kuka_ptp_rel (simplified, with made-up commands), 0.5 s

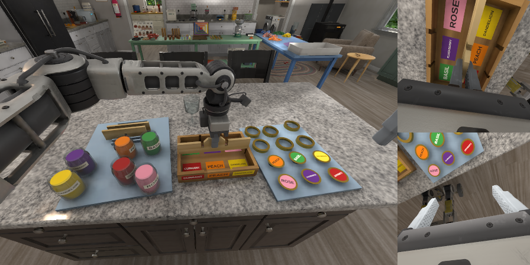R joints 119 72 -92 112 -71 110 -137, 357 -330 248, 0 0 -100, 0 -100 0, 110. L joints 93 15 -96 85 -86 84 -6, 465 17 82, 0 -2 -100, -97 -25 0, 8. Torso joints 355. Base. Head 9 42. Camera 123 13 426, 74 12 -67, 16 -99 0

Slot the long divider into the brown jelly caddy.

L: PTP_REL {A1 -0.16, A2 -1.03, A3 -0.50, A4 -1.01, A5 -0.20, A6 0.43, A7 0.02}
L: GRIP(0.4)
